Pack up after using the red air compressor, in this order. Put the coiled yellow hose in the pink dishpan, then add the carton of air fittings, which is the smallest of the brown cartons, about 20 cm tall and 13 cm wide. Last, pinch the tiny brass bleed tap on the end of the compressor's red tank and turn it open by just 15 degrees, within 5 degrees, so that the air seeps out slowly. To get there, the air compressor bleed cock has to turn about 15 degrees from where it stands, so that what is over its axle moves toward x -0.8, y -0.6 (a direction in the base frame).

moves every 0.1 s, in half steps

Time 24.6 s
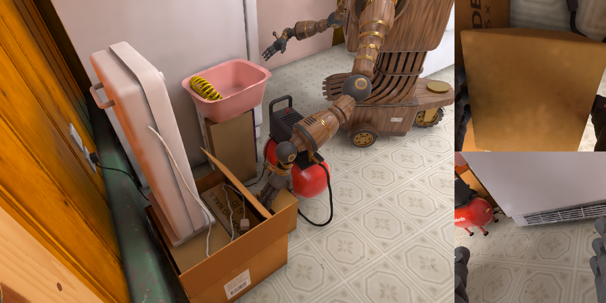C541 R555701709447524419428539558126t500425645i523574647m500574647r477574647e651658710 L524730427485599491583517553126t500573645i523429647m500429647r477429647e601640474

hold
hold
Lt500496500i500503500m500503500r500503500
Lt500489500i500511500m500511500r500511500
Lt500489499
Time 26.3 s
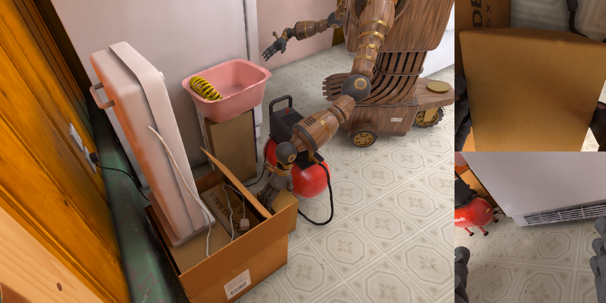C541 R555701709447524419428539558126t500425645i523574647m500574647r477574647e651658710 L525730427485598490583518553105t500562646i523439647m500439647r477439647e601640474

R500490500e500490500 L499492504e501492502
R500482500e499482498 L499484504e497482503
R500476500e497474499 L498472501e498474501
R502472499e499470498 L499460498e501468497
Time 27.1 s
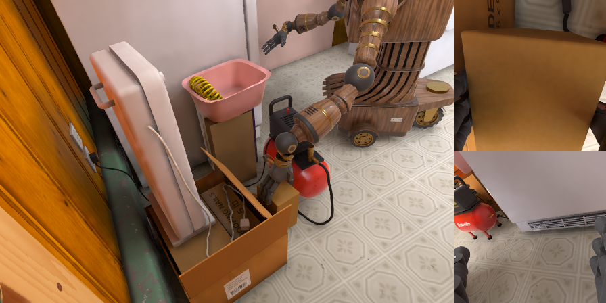C541 R555688709447524419428539558126t500425645i523574647m500574647r477574647e652646710 L525718427486599491583517553105t500563646i523440647m500440647r477440647e602628473

R500452500e505458502 L498444501e506454494
R500458500e500460500 L499450498e501458497
R503460501e500460500 L500452500e503458497
R503458501e500460500 L500450500e503458497
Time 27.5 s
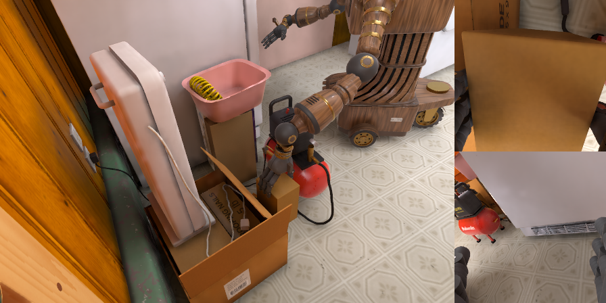C541 R555678709447524419428539558126t500425645i523574647m500574647r477574647e652636710 L525707428485599491583517553105t500563646i523440647m500440647r477440647e603619472

R500458500e500460500 L500450500e503458497
R500462500e497462499 L502454499e501458497
R500462500e499460498 L500454500e501458497
R500462500e499460498 L500454500e500458500
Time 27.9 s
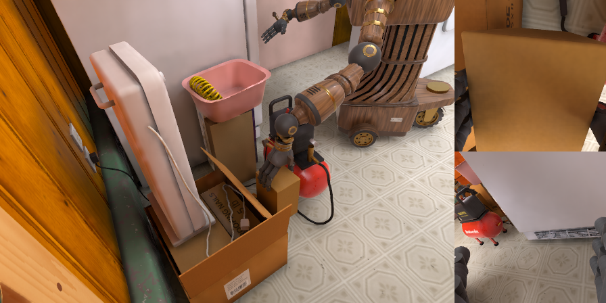C541 R555669709447524419428539558126t500425645i523574647m500574647r477574647e652627710 L525698428486599491583517553105t500563646i523440647m500440647r477440647e603610472

R501458502e500460500 L500450500e501458497
R501460502e500460500 L500452500e503458497
R502462499e500462500 L500454500e501460497
R502462499e499462498 L500456500e502460499
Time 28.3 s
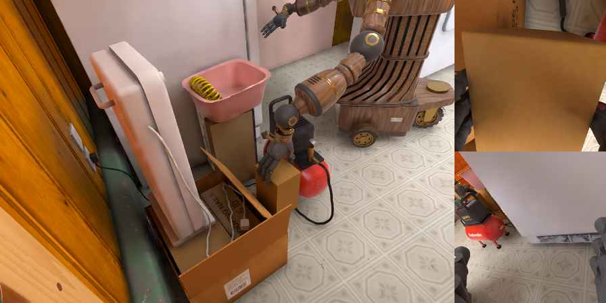C541 R555660709447524419428539558126t500425645i523574647m500574647r477574647e652619710 L525690428485599491583517553105t500563646i523440647m500440647r477440647e603601472

R501458502e500460500 L500450500e503458497
R501458502e500460500 L500450500e503456497
R500460500e500460500 L502452499e501458497
R500462500e499460498 L502454499e502458499
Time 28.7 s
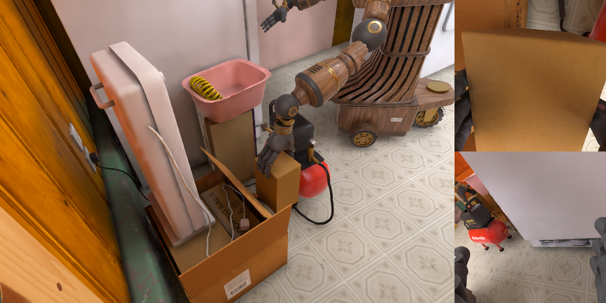C541 R555651709447524419428539558126t500425645i523574647m500574647r477574647e652609710 L525680427485599491583517553105t500563646i523440647m500440647r477440647e603592472

R501460502e500460500 L500452500e503458497
R503458501e500460500 L500452500e503458497
R502460499e500460500 L500452500e501458497
R500460500e500460500 L500452500e503458497
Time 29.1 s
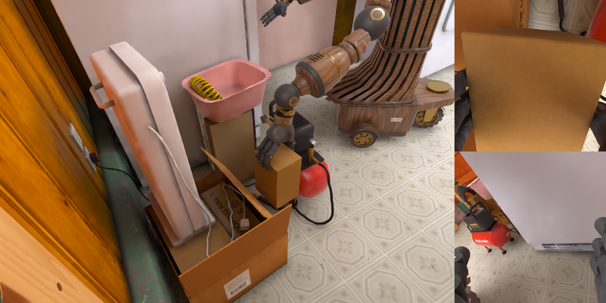C541 R555642709447524419428539558126t500425645i523574647m500574647r477574647e652600710 L525672427485599491583517553105t500563646i523440647m500440647r477440647e603583472

R501460502e500462500 L500452500e503460497
R501462502e500462500 L500454500e501460497
R503462501e500462500 L500454500e503460497
R502462499e500462500 L501456502e503460497
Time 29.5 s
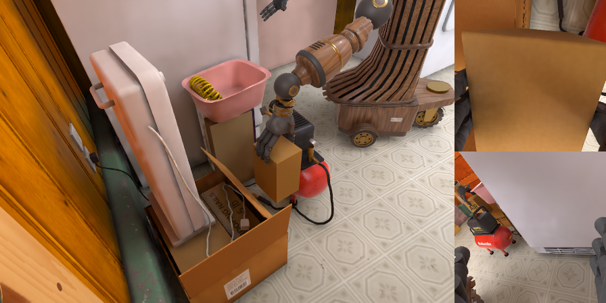C541 R555633709447524419428539558126t500425645i523574647m500574647r477574647e652592710 L524663427485599491583517553105t500563646i523440647m500440647r477440647e603574472

R500462500e500460500 L502454499e503458497
R501462502e497460499 L502452499e501458497
R501458502e500460500 L500450500e503458497
R502460499e500460500 L500454500e501460497
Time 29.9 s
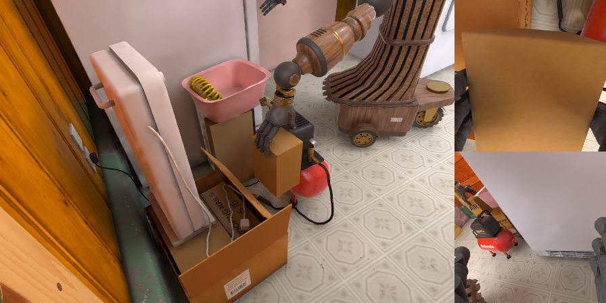C541 R555625709447524419428539558126t500425645i523574647m500574647r477574647e652583710 L525654427485599491583517553105t500563646i523440647m500440647r477440647e603565472

R503462501e500460500 L500454500e502460499
R501460502e500460500 L501452502e503458497
R501460502e500460500 L501452502e503458497
R503460501e500460500 L502452499e501458497
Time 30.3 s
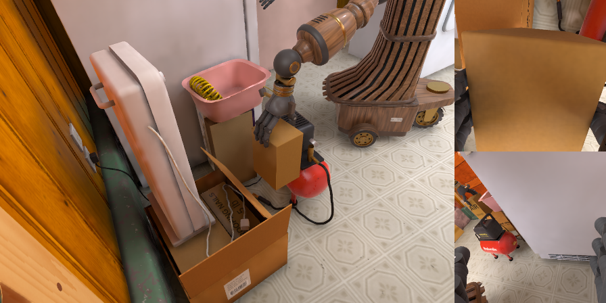C541 R555616709447524419428539558126t500425645i523574647m500574647r477574647e652574710 L525645427485599491583517553105t500563646i523440647m500440647r477440647e603556472

R502462499e499460498 L500454500e502458499
R500464500e497460497 L500456500e498460501
R501470502e492462496 L501464502e495462504
R501476502e495470498 L501470502e497470503
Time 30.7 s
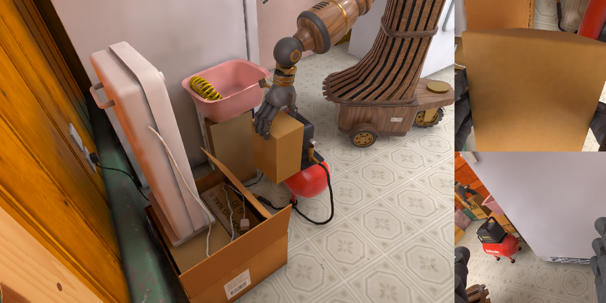C541 R555608709447524419428539558126t500425645i523574647m500574647r477574647e651565710 L525638427486599491583517553105t500563646i523440647m500440647r477440647e602548473

R501484502e497482499 L501476502e497484503
R501490502 L500482500
hold
hold
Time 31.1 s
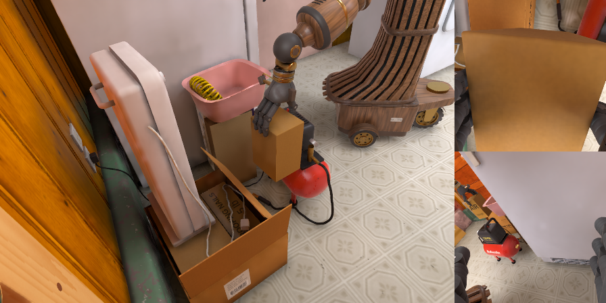C541 R555606709447524419428539558126t500425645i523574647m500574647r477574647e651563709 L524636427485599491583517553105t500563646i523440647m500440647r477440647e601545474

R503498501
hold
hold
L494480506
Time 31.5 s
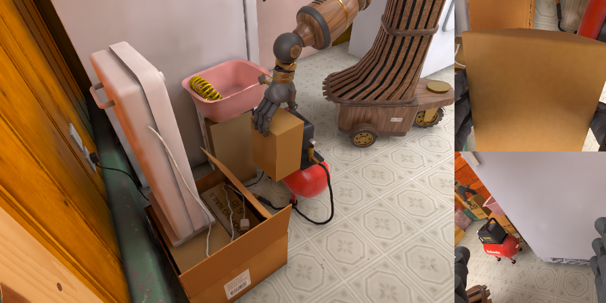C541 R555606709447524419428539558126t500425645i523574647m500574647r477574647e651563710 L524635427485599491583517553105t500563646i523440647m500440647r477440647e601545474

L486464515
L476440528500502500500
L467422537500504500500
L463412545
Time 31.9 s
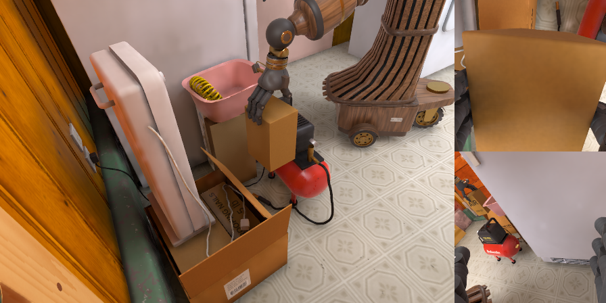C541 R555606709447524419428539558126t500425645i523574647m500574647r477574647e651563710 L519625433485599491584517552105t500563646i523440647m500440647r477440647e604543471

L463410550500502500500
L461408552500502500500
L463410556500502500500
L464414560500502500500
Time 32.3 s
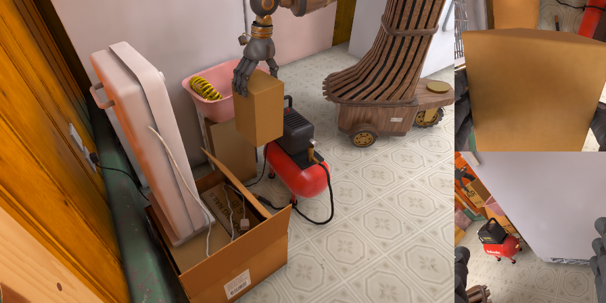C541 R555606709447524419428539558126t500425645i523574647m500574647r477574647e651563710 L511607444485598491584517551105t500563646i523440647m500440647r477440647e603539468

L467418563500502500500
L467422567
L467426573500502500500
L469432579
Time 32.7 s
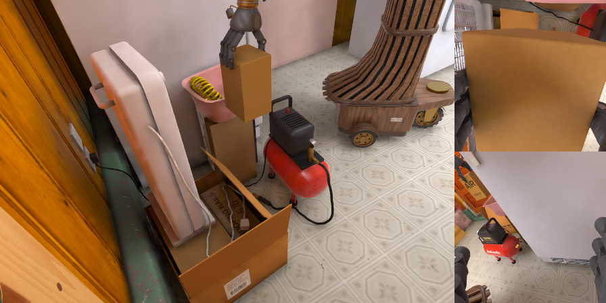C541 R555606709447524419428539558126t500425645i523574647m500574647r477574647e651563710 L503591459485599491585517550105t500563646i523440647m500440647r477440647e597539471

L468440584501502502500
L468452590
L468462594503500501500
L469472596503500501500
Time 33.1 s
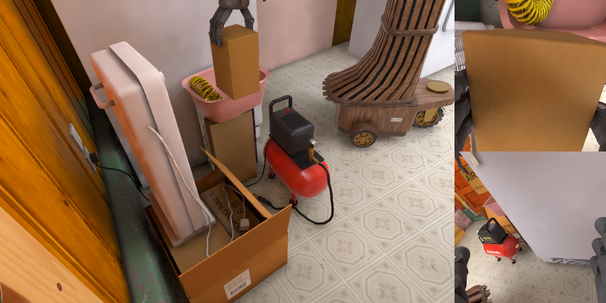C541 R555606709447524419428539558126t500425645i523574647m500574647r477574647e651563710 L496582479485598492585517549105t500563646i523440647m500440647r477440647e588545482

L469482598501500504500
L474498601501498504500
L480512598501496504500
L489530593503496501500
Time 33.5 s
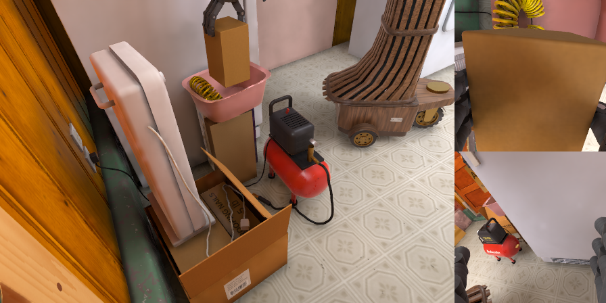C541 R555606709447524419428539558126t500425645i523574647m500574647r477574647e651563710 L489582501483598492584519551105t500563646i523440647m500441647r477440647e581553499

L496542589502496499500
L506556581501496497500
L513566572501496496500
L516576556501496496500
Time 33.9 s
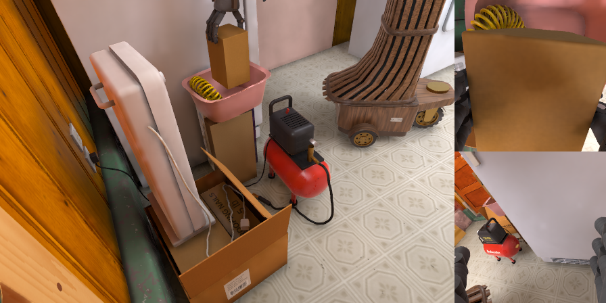C541 R555606709447524419428539558126t500425645i523574647m500574647r477574647e651563710 L490596519485599493583516554105t500563646i523440647m500441647r477440647e581561514

L514580540501498497500
L510580522
L505572507500500500500
L503556501
